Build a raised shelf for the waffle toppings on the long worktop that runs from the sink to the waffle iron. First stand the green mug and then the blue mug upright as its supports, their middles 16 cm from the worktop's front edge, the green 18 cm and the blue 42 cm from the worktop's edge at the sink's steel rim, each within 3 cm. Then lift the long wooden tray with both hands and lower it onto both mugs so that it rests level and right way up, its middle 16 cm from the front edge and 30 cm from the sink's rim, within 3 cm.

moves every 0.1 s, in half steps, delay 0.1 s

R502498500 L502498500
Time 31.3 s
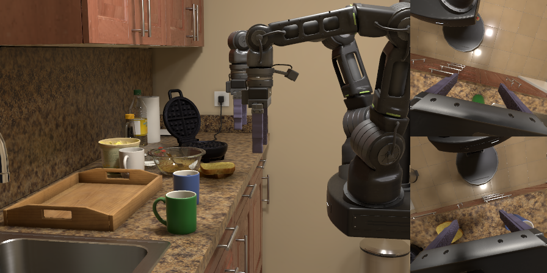C509 R530563684500600500480500402110e612489705 L536563586500600500480500402110e620489575

L490504500
L471514502500500502500
R502500500 L447524502
L425532502501500504500
L411540502
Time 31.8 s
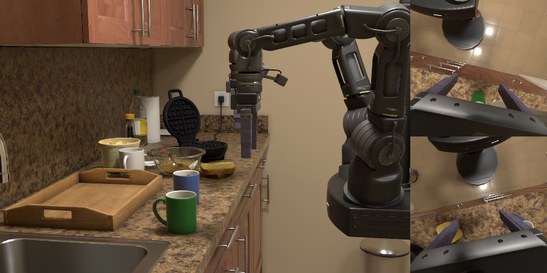C509 R530563684500600500480500402110e612489705 L527567586499600500480500402110e612489574

L406542504501500506500
L404542503
L404540503501500506500
L409540502501500506500
L417536503499500506500
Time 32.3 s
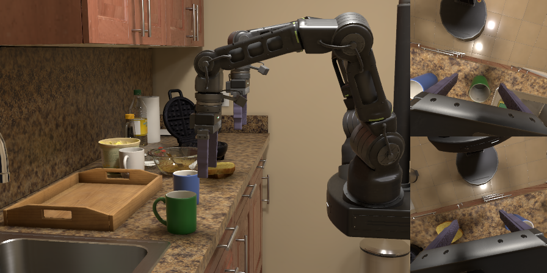C509 R530563684500600500480500402110e612489705 L500579586496600501480501402110e587495569

L433528504499500506500
L455518501
L476508500
L492502501
hold
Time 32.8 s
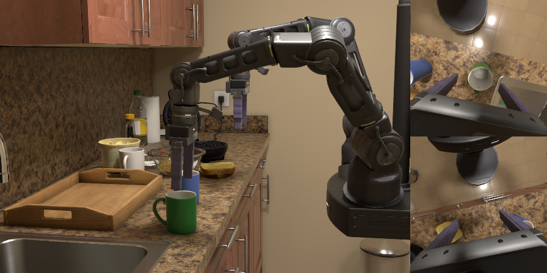C509 R530563684500600500480500402110e612489705 L486586587494600501480500402110e572503569

hold
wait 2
L504496503
hold
hold
L504498501
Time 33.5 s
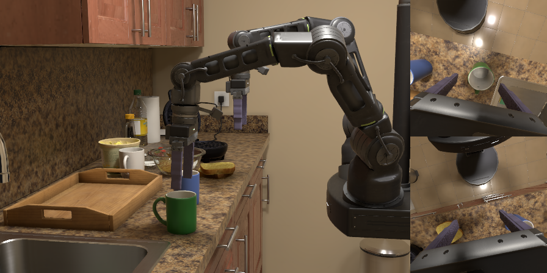C509 R530563684500600500480500402110e612489705 L487585587494600501480500402110e573502569

hold
hold
L500508500
L500524498
L501544496
L500558498
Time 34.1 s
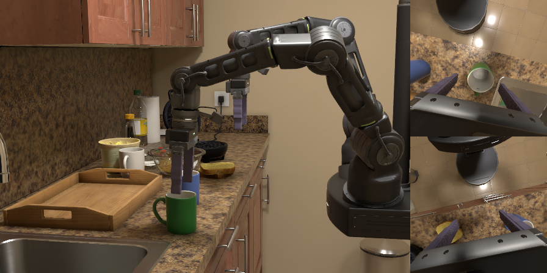C509 R530563684500600500480500402110e612489705 L486589586494600501480500402110e572503569

L502560500
L502552500500500502500
L502540500
L504530503
L504518501
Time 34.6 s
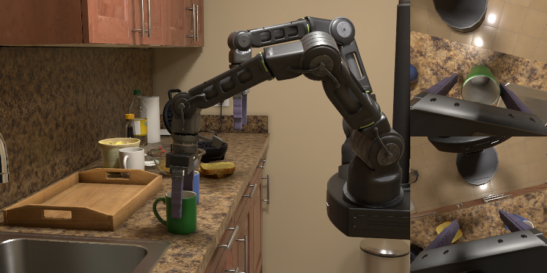C509 R530563684500600500480500402110e612489705 L486604586493600501480500402110e568506568

hold
hold
L502496502500500500460
L502498502500500500460
L502498500500500500460
L502498500
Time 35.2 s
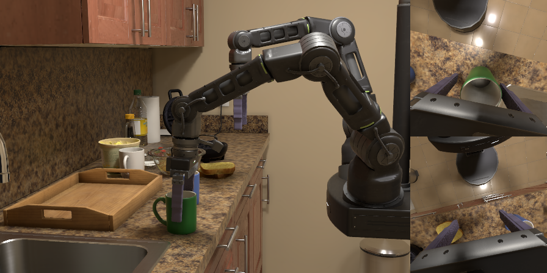C509 R530563684500600500480500402110e612489705 L486606586493600501480500402110e568506568

L502498500500500500460
L502498500500500500460
L502498502500500500460
L502498502500500500460
L504498503500500500490
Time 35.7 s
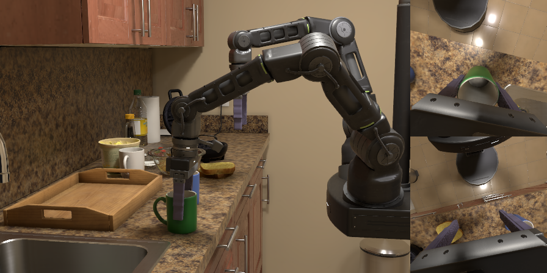C509 R530563684500600500480500402110e612489705 L486606586493600501480500402078e568507568

L502486502500500502490
L502468500500500500490
L502456500500500500500
L502456502
L502468502
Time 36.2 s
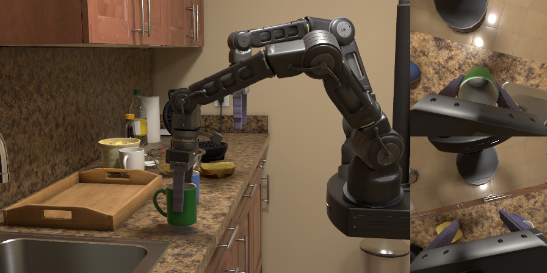C509 R530563684500600500480500402110e612489705 L486600586493600501480500402078e569505568

hold
hold
hold
hold
L495496519
L487496545
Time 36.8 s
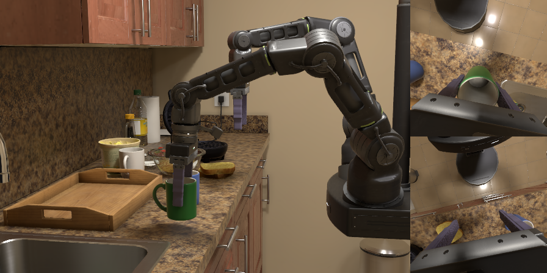C509 R530563684500600500480500402110e612489705 L486597586493600501480500402078e570504569

L477496569e465520517
L471498584
L467502592
L468506590
L478520563
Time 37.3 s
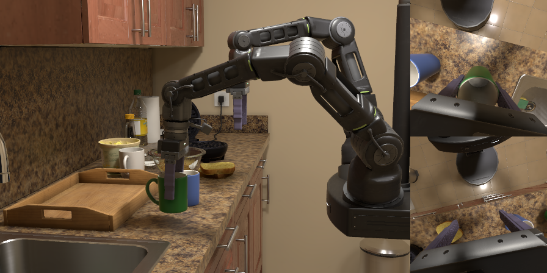C509 R530563684500600500480500402110e612489705 L479598605494600501480500402078e560510575

L491534535
L498534512
L502522502
L502510500
hold
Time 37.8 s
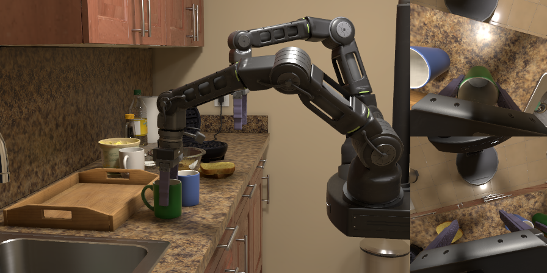C509 R530563684500600500480500402110e612489705 L475605615493600501480500402078e554515580

hold
L502500500500500500518
hold
hold
hold
hold
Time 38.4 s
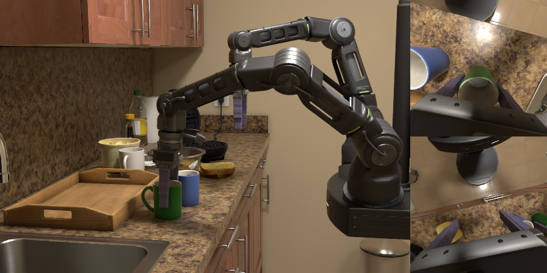C509 R530563684500600500480500402110e612489705 L475606615493600501480500402090e554515580

hold
L502486500
L502464500
R495504493500494502500 L502440500501500504500
R479510480499484504500 L500418500501500508500
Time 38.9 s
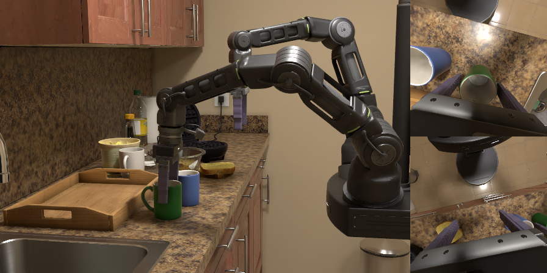C509 R530563684500600500481500402110e612489705 L475601615493600501480500402096e555514580

R464518468499476506500 L483416493502500514460
R454524460497470506500 L454428485506500525460
R449526454497466508500 L431452475507500533460
R449528452499464508500 L416476469507500535500
R449528454499464508500 L409490463506500537460
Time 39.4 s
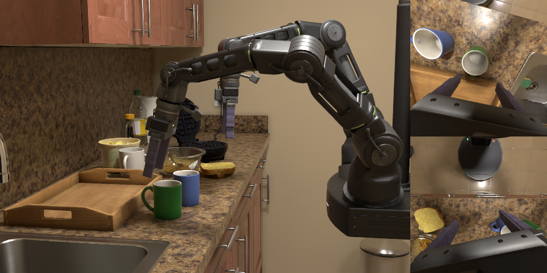C509 R518570674495600498508498400110e603492699 L463583611471596506480500402089e562508578

R447526453497464508500 L405496463508500538460
R449526454496464510500 L407498463508500538500
R449526454496464510500 L409502463506500537500
R449526454497464508500 L410510466506500539500
R449526454497464508500 L412522466508500540500
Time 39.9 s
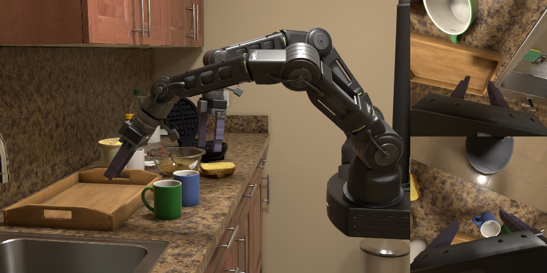C509 R503578660490599493542498409110e590498692 L437583600441580512480500402045e559512573

R450528456496466510500 L416528467508500538500
R450526456496466510500 L422526470507500535500
R458522461497470508500 L439522476506500529500
R470516471497478506500 L458516483505500521500
R482508485499486504500 L477506492502498514500
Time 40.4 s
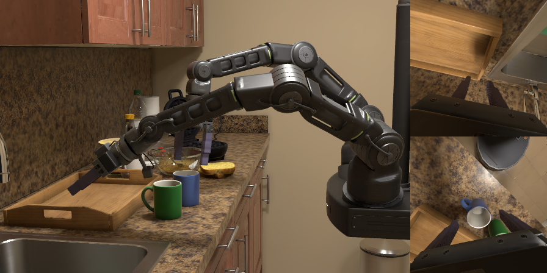C509 R489585648488598487568499427110e578508686 L416590592420558516480500402045e551524569

L494500499
R502498500
hold
hold
hold
hold
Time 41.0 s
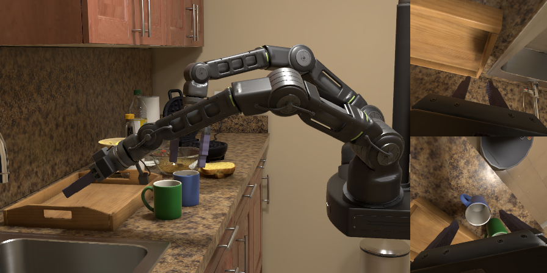C509 R487586646487598487571500430110e576511685 L414591591418554516481500402045e550527569

R506496503
hold
R504498503
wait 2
R498514498
R497532495
